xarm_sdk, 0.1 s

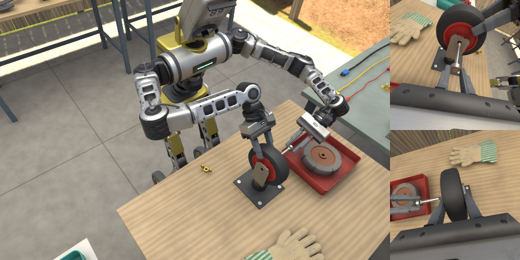R 519 -58 198, 59 2 -80, 3 -100 0, 44. L 543 71 149, -5 -83 -56, -99 -3 13, 23. Base. Camera 777 -563 918, -50 40 -77, 59 81 3
right.set_servo_cartesian([519.0, -57.9, 198.3, -179.9, -36.4, 1.4])
right.set_gripper_position(338)
left.set_servo_cartesian([542.8, 71.1, 148.5, 166.9, -55.0, -77.5])
left.set_gripper_position(176)
base.move(0.0, 0.0, 0.0)

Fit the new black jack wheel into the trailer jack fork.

right.set_servo_cartesian([518.4, -57.7, 199.6, -179.9, -36.8, 1.5])
right.set_gripper_position(258)
left.set_servo_cartesian([542.9, 66.7, 149.5, 167.0, -55.1, -77.6])
left.set_gripper_position(0)
base.move(-0.1, 0.1, 0.0)
